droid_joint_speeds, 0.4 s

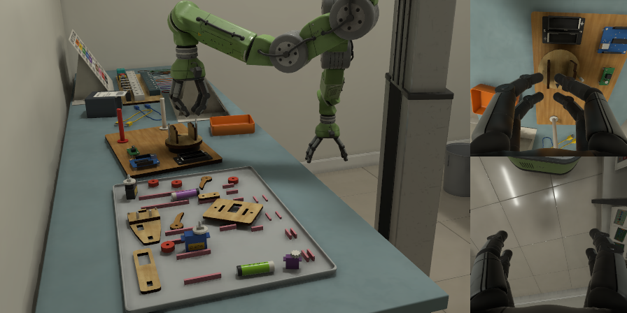R joints 92 -13 23 46 162 66 62, 71 -458 601, 0 0 -100, 99 13 0, 126, tips 18 -74 147, 18 74 147, -18 74 147, -18 -74 147. L joints -19 4 44 63 124 143 -10, 519 48 948, 1 -1 -100, 89 46 1, 16, tips 18 16 147, 18 -16 147, -18 -16 147, -18 16 147. Torso joints 789. Base. Camera 284 1371 1314, 8 -93 -36, -100 -7 -3

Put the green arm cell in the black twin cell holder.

[0.00, 0.00, 0.00, 0.00, 0.00, 0.00, 0.00, 0.00, 0.000, 0.000, 0.000, 0.000, 0.000, 0.000, 0.000, 0.000, 0.000, 0.000, 0.000, 0.000, 0.36, -0.53, 0.45, 0.11, -0.28, 0.22, -0.63, 0.56, 0.000, 0.056, 0.000, 0.000, -0.054, 0.000, 0.000, -0.055, 0.000, 0.000, 0.054, 0.000, 0.000, 0.000, 0.000, 0.000]
